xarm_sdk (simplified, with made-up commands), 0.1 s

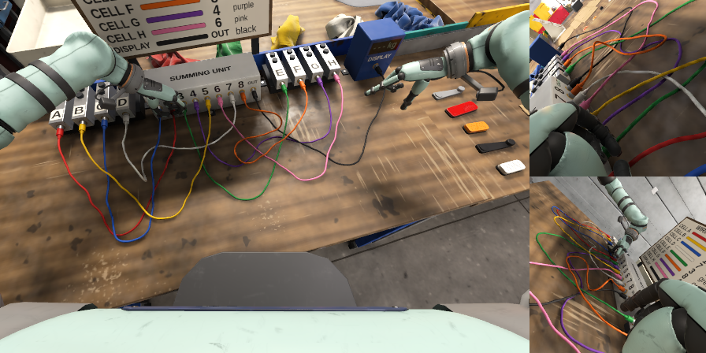R 509 -283 142, 4 29 -96, 14 95 29, 61, tips 13 -11 103, 13 89 104, 5 37 62. L 536 251 56, -2 4 -100, -27 96 4, 1, tips 15 -30 88, 16 -49 89, 5 -36 61. Base. Head 0 57. Camera 113 -1 527, 45 0 -89, 0 -100 0
right.set_servo_cartesian([509.5, -282.6, 142.3, 163.1, -0.2, 171.4])
right.set_gripper_position(643)
right.move_thumb(12.7, -10.7, 103.2)
right.move_index(12.7, 88.8, 103.9)
right.move_middle(5.2, 36.8, 62.3)
left.set_servo_cartesian([536.2, 250.7, 56.0, 177.4, -0.6, -164.6])
left.set_gripper_position(6)
left.move_thumb(14.7, -29.6, 88.2)
left.move_index(15.6, -49.1, 89.0)
left.move_middle(5.2, -36.5, 60.7)
base.move(0.0, 0.0, 0.0)
head.move(0.1, 57.3)

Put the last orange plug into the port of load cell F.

right.set_servo_cartesian([508.9, -282.3, 142.6, 163.1, -0.1, 171.4])
right.move_thumb(13.3, -10.1, 103.3)
right.move_index(13.3, 89.2, 104.0)
right.move_middle(5.2, 36.9, 62.3)
left.set_servo_cartesian([537.3, 251.6, 43.5, 177.2, -0.1, -164.6])
left.set_gripper_position(38)
left.move_thumb(14.7, -25.6, 90.2)
left.move_index(14.6, -53.1, 91.0)
left.move_middle(5.2, -36.5, 62.7)
